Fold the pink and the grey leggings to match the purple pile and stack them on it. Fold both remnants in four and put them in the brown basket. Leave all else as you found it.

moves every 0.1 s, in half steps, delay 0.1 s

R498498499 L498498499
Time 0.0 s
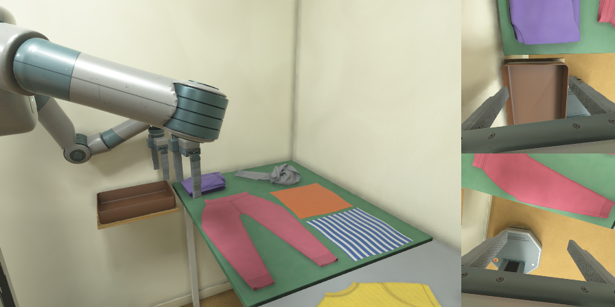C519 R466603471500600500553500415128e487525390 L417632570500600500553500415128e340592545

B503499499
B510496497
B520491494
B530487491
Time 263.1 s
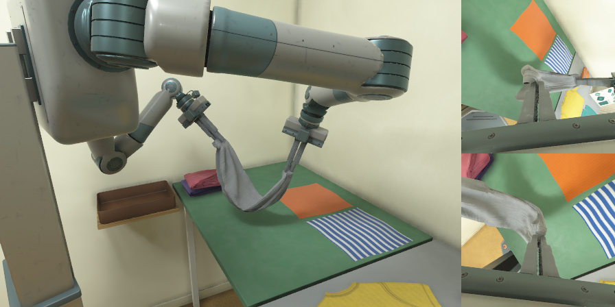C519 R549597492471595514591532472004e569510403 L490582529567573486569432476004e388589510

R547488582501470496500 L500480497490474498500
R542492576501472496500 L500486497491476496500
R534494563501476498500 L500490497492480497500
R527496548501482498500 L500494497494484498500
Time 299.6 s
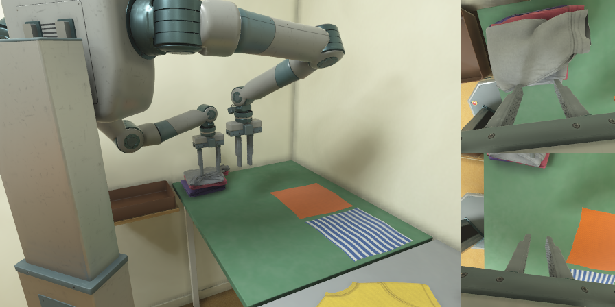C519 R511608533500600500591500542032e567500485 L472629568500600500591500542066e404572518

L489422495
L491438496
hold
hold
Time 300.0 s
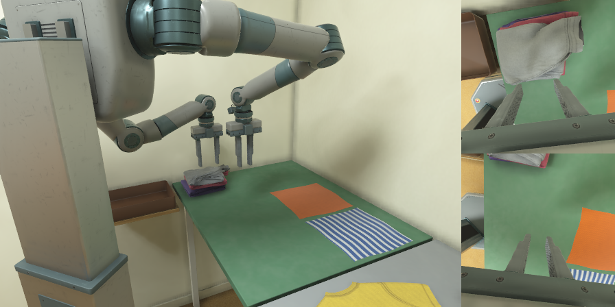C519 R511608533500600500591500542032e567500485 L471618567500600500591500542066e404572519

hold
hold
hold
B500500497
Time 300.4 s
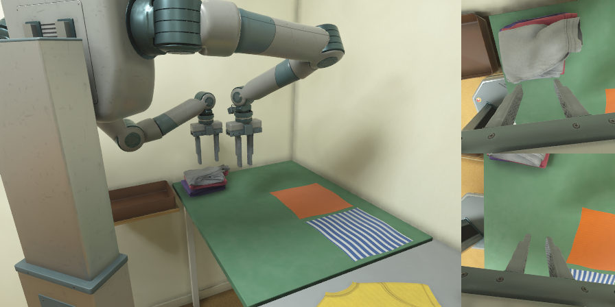C519 R511608533500600500591500542032e567500485 L471617567500600500591500542066e404571519

B500500488
B501500474
B502499461
B502499449
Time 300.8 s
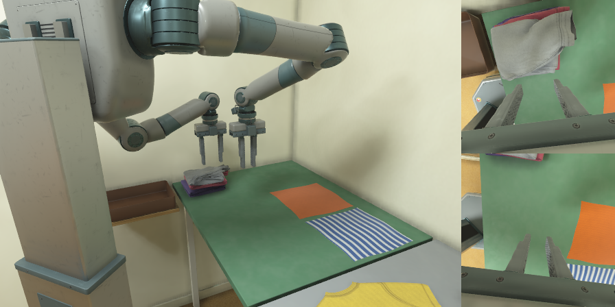C519 R517608527501600499593500536032e570500475 L480617564500600500593500536066e410571520

B502499439
B503499431
B503499425
B503499422
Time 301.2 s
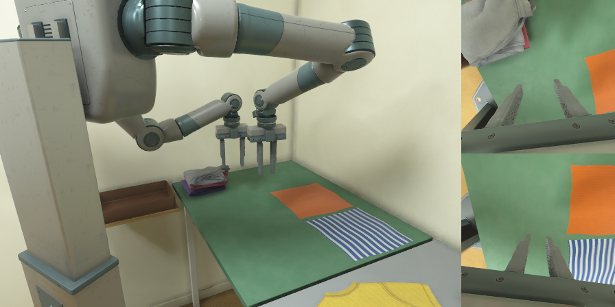C519 R535608506500600499599500517032e576500445 L505617549500600500599500517066e428571520

B503499422
B503498425
B503498429
B502499437
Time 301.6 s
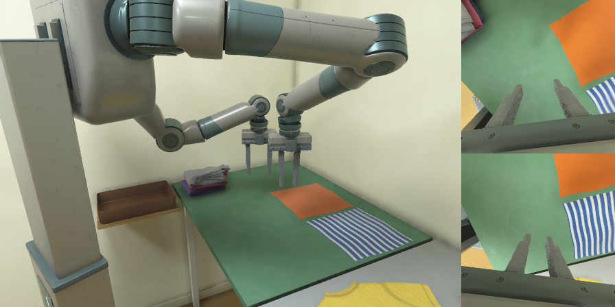C519 R549608478500600500600500495032e576500410 L530618527500600500600500495066e448571515

B502499446
B501499458
B501500471
B501500485
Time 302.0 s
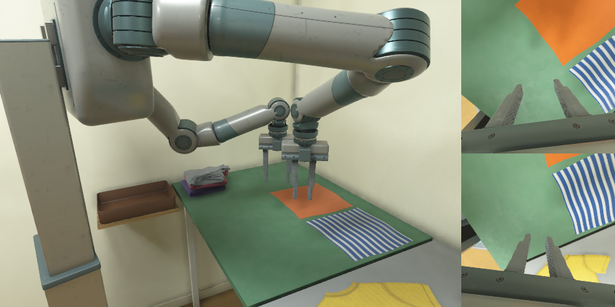C519 R554608461500600500598500482032e572500389 L541617512500600500598500482066e458571511

hold
hold
hold
hold
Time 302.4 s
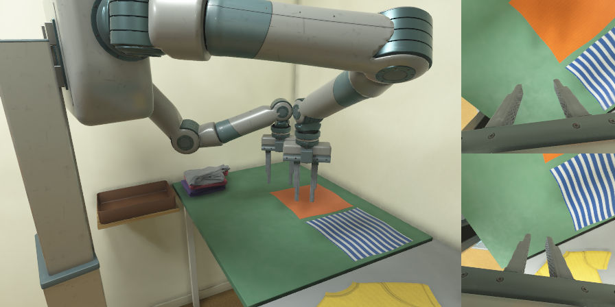C519 R554609460500600499598500482032e572500388 L542618511500600500598500482066e459571511

R496498502 L496496502500498500497
R501498520500494500500 L497496518500494500500
R505500542500486500500 L497492539500488500493
R510500573500476500500 L499490570500478500500
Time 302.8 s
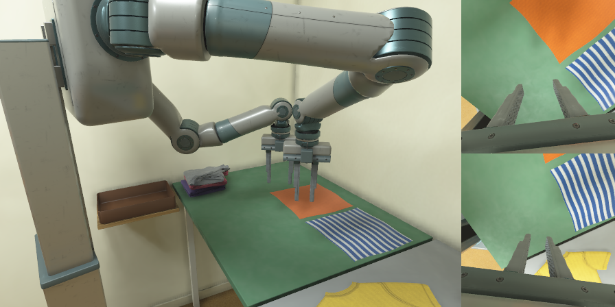C519 R555609462500600499599500484032e572500391 L542617513500600500599500484056e459571511

R513502600500468500500 L499486595500468500494
R516502616500464500500 L499486609500462500500
R518504625500462500500 L499484616501460498494
R518504625501460498500e485508619 L498484618501460498500
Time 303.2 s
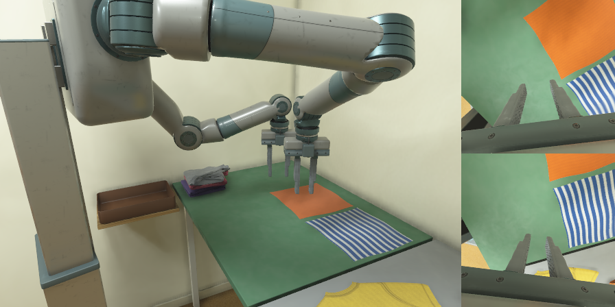C519 R558609479500600499600500502032e571501406 L542615528499600500600501502044e460569517

R518504625501460498500 L498482618501460498493
R518502627503460500500 L499482616501460498500
R518502625503460500500 L499482616501460498495
R517502619503462500500 L498484611500462500500
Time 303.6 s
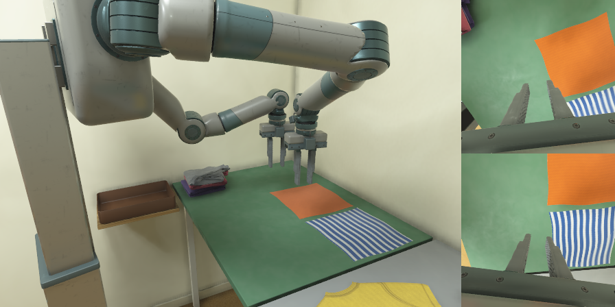C519 R561610498499600499597501524032e568503423 L542613547500600500597500524032e462565525

R515502608501464498500 L499484602500466500500
R513500590501472498500 L499486585500472500500
R509500567501478498500 L498490565501478498500
R505500542501486498500 L497492539501486498500
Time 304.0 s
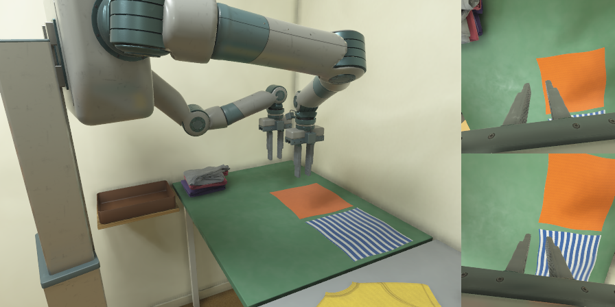C519 R563611514499600499592501540032e563506437 L543611561500600499592500540032e464560531

L497494518501492498497
hold
hold
L498498499
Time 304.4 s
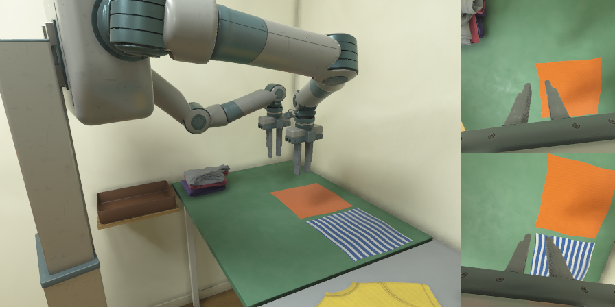C519 R563611516500600500590500543032e562507439 L542611564500600500590500543029e464560532

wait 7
L497498498
hold
hold
hold
R497500498 L498502499
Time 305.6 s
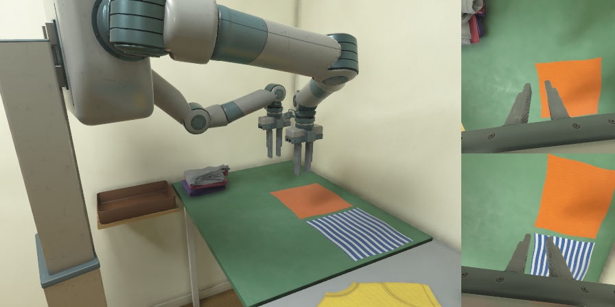C519 R564611516500600500590500543032e562507439 L542611564501600500590500543029e464560532

R497510498e497512508 L498512499e506504509
R497528498e497530508 L498528499e506520509
R498546499e497548508 L498546499e504536508
R498562499e494564508 L498560499e505546503
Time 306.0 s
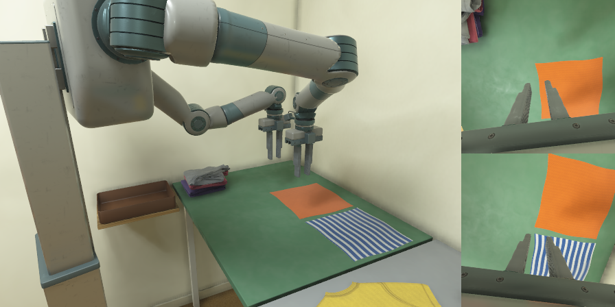C519 R563615516500600500590500543032e562510439 L542615564500600500590500543029e464563533

R498562499e495566507 L498562499e506548502
R498560499e495564507 L498558499e506548502
R498554499e497560505 L496554499e506548502
R497550498e497558505 L496550499e506548502
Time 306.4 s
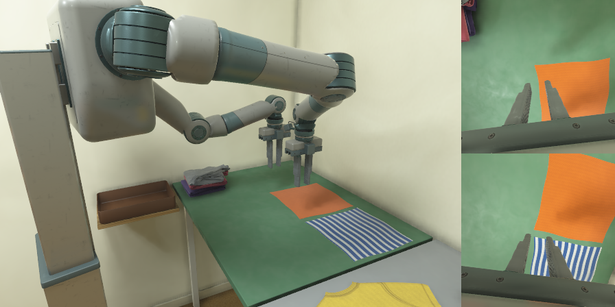C519 R564625516500600500590500543032e561519440 L543625564500600500590500543029e464571533

R497548498e497556505 L496550499e506548502
R497550498e497558505 L498550499e508546503
R498550499e497556505 L498550499e508546503
R498550499e497558505 L498550499e508546503
